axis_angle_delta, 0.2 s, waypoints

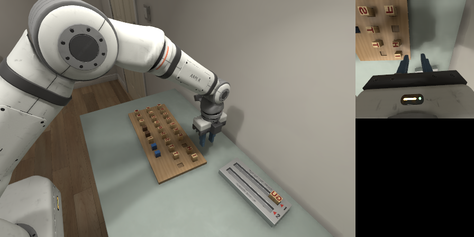R 685 63 923, 1 -1 -100, 100 0 1, 32. Base. Camera 360 -267 1417, 39 65 -65, 87 -50 1

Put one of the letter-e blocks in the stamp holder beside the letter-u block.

position: -1.5 5.3 0.0; rotation: 0.10 0.44 -0.89 1.1
base: 0.0 0.0 0.0
